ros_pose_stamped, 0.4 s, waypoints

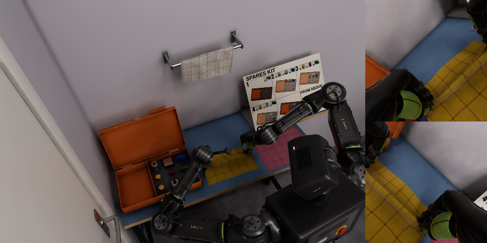R 434 -17 53, 1 4 -100, 100 5 2, 0, tips 15 38 125, 22 50 126, 4 49 126, -13 47 121, -28 49 109. L 465 169 52, -1 -3 -100, -94 34 0, 0, tips 15 -38 125, 21 -52 126, 4 -51 125, -12 -47 122, -28 -49 109. Base. Camera -305 486 1152, 69 -21 -69, -42 -89 -15
right_pose: {position: {x: 0.4336, y: -0.0170, z: 0.0534}, orientation: {x: -0.687, y: -0.726, z: -0.019, w: 0.008}}
right_gripper: {position: 0.0000}
right_thumb: {thumb_x: 0.0147, thumb_y: 0.0383, thumb_z: 0.1255}
right_index: {index_x: 0.0215, index_y: 0.0498, index_z: 0.1255}
right_middle: {middle_x: 0.0041, middle_y: 0.0494, middle_z: 0.1259}
right_ring: {ring_x: -0.0126, ring_y: 0.0472, ring_z: 0.1212}
right_little: {little_x: -0.0279, little_y: 0.0486, little_z: 0.1093}
left_pose: {position: {x: 0.4648, y: 0.1689, z: 0.0525}, orientation: {x: 0.576, y: -0.817, z: 0.009, w: 0.015}}
left_gripper: {position: 0.0000}
left_thumb: {thumb_x: 0.0147, thumb_y: -0.0383, thumb_z: 0.1250}
left_index: {index_x: 0.0206, index_y: -0.0520, index_z: 0.1259}
left_middle: {middle_x: 0.0036, middle_y: -0.0512, middle_z: 0.1251}
left_ring: {ring_x: -0.0125, ring_y: -0.0466, ring_z: 0.1220}
left_little: {little_x: -0.0276, little_y: -0.0487, little_z: 0.1095}
base: {forward: 0.0000, left: 0.0000, turn_left: 0.000}

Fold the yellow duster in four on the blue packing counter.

right_pose: {position: {x: 0.4430, y: -0.0200, z: 0.0790}, orientation: {x: -0.687, y: -0.726, z: -0.019, w: 0.008}}
right_thumb: {thumb_x: 0.0157, thumb_y: 0.0525, thumb_z: 0.1210}
right_index: {index_x: 0.0203, index_y: 0.0416, index_z: 0.1223}
right_middle: {middle_x: 0.0039, middle_y: 0.0458, middle_z: 0.1242}
right_ring: {ring_x: -0.0125, ring_y: 0.0470, ring_z: 0.1211}
right_little: {little_x: -0.0278, little_y: 0.0486, little_z: 0.1093}
left_pose: {position: {x: 0.4737, y: 0.1663, z: 0.0781}, orientation: {x: 0.576, y: -0.817, z: 0.009, w: 0.015}}
left_thumb: {thumb_x: 0.0160, thumb_y: -0.0512, thumb_z: 0.1210}
left_index: {index_x: 0.0200, index_y: -0.0438, index_z: 0.1227}
left_middle: {middle_x: 0.0042, middle_y: -0.0486, middle_z: 0.1243}
left_little: {little_x: -0.0271, little_y: -0.0495, little_z: 0.1093}
